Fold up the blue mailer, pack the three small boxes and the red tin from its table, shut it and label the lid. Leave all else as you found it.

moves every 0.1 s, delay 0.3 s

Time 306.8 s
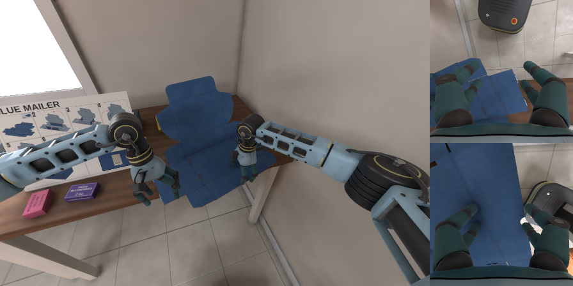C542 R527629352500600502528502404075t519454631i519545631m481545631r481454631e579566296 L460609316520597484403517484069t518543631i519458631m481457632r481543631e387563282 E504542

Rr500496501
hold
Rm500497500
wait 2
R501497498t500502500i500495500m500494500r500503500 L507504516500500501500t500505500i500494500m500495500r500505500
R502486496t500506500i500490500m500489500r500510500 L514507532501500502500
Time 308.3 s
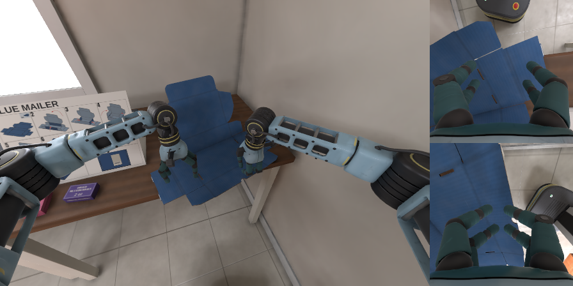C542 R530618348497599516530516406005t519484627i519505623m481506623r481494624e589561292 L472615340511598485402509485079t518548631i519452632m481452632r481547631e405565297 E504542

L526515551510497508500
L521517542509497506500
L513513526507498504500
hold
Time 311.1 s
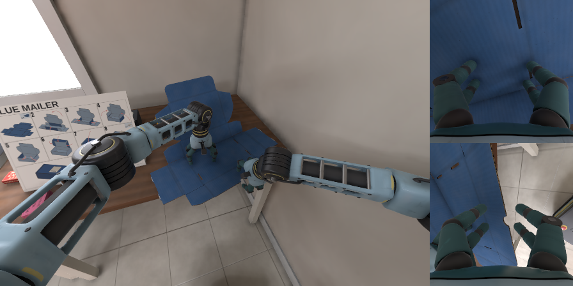C542 R528625342485587547527550418045t519469631i519530631m481530631r481470631e604567281 L485628369499600500402499481079t518548631i519452631m481452631r481547631e442565307 E504542

hold
hold
hold
Lt500500499
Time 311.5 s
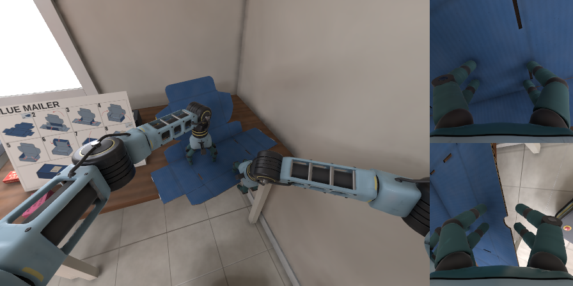C542 R525628344485587548526550418045t519469631i519530631m481530631r481470631e601569284 L485628370500600500402500481080t518548631i519452631m481452631r481548631e442566308 E504542

hold
R500500501
R500500502
Lr500501499
hold
Lt500500501
Lr500500501
Lm500499501r500500501
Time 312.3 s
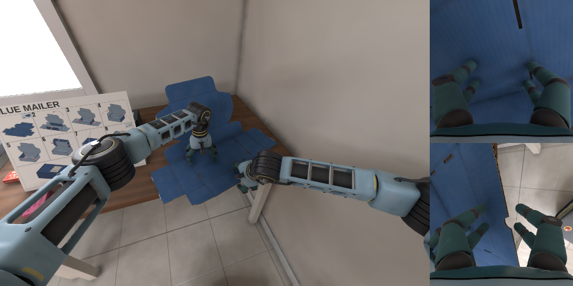C542 R525628345485587548526550418045t519469631i519530631m481530631r481470631e600569284 L485628370500600500402500481080t518548630i519452631m481452631r481548631e442566308 E504542

R499500502
R494500509
R489499517t500505500i500495500m500495500r500505500 Lm500498500
R488491519496495498500 Lr500499500
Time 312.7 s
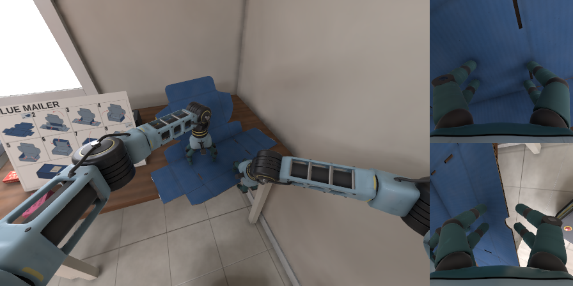C542 R525628345485587548526550418045t519469631i519530631m481530631r481470631e600569284 L485628370500600500402500481080t518548631i519452631m481452631r481549631e442566308 E504542

R489481515492490497500t500510500i500490500m500490500r500511500
R491476511492486497500t500501500i500496499m500496499r500504499 Lm500498501
R492476509494486498500t500506498i500488496m500487496r500512496
R494483505500488501500t500511495i500479491m500478491r500521491 Lt501500500
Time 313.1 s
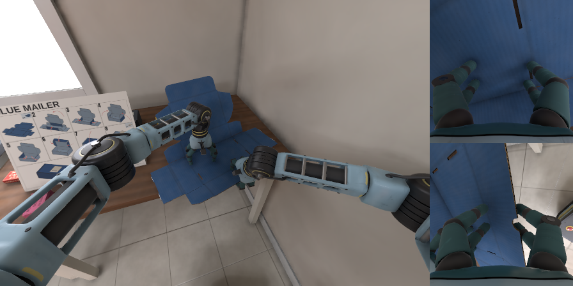C542 R522628349485587547528549417038t519473631i519527631m481528631r481472631e597569287 L485628370500600500402500481080t518548631i519452631m481452631r481549631e442566308 E504542

R497489501505491503500t500516493i500475488m500472488r500525488
R499492499510492506500t500512495i500480490r500518491
R499494498511493506500t500510498i500484494m500482493r500512496
R500495498509494505500 Lm500497501
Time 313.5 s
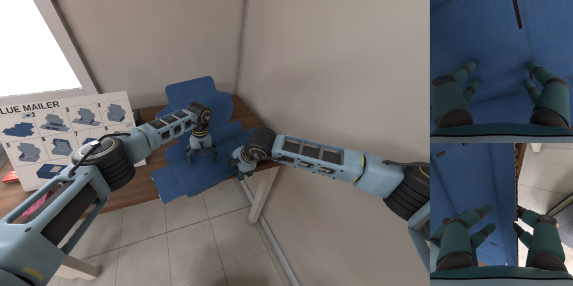C542 R520621352481591538541542419020t519481629i519517629m481519629r481485628e594565289 L486628370500600500402500481080t518548631i519452631m481452631r481548631e442566308 E504542

R500496497t500507499i500483492m500482491r500515493
R500498497i500482490m500481490r500516491
Rt500506497i500481489r500517490 L499511498499500503500
R500499497499499500500m500482490
